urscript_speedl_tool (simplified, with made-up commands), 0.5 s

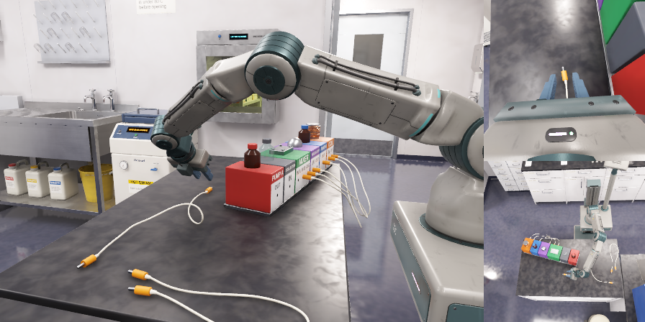R -113 290 990, 32 69 66, 90 0 -43, 32. Base. Camera 1203, 0 24 97, 100 -1 0

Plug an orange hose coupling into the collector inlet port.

speedl(in_tool([-0.027, 0.000, 0.074, -0.06, -0.01, 0.08]), a=5)
rq_move(181)
set_base([0.000, 0.000, 0.000])
